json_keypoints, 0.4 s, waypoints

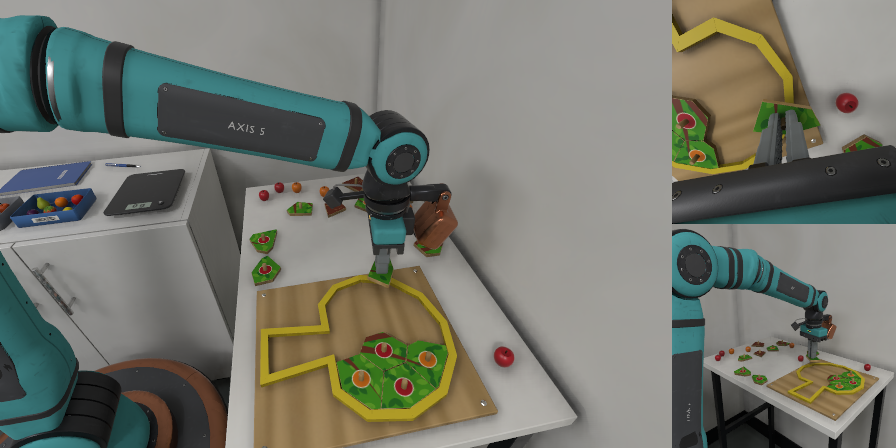R 619 -240 64, 0 1 -100, 62 79 1, 7. Base. Camera 299 -536 483, 48 64 -60, 78 -62 -4
{"arm": {"points": [618.9, -241.8, 184.3, 610.7, -250.6, 64.2, 627.2, -229.6, 64.5]}, "base": [0.0, 0.0, 0.000]}

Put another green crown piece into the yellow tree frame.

{"arm": {"points": [608.9, -350.7, 176.3, 605.0, -359.8, 56.3, 612.2, -341.1, 56.3]}, "base": [0.1, 0.1, 0.000]}
